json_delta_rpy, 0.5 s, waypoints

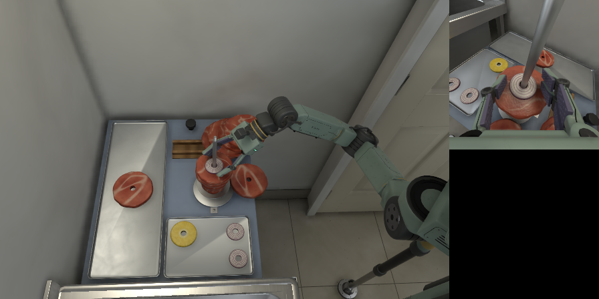R 738 175 181, 33 75 -57, 94 -30 15, 65. Base. Camera 388 591 1089, 33 -43 -84, -75 -66 4

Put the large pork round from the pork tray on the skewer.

{"arm": {"position": {"x": -32.0, "y": -62.1, "z": 14.0}, "rotation": {"roll": 4.0, "pitch": -3.8, "yaw": -0.3}}, "base": {"forward": -0.1, "left": -0.2, "turn_left": 0.0}}
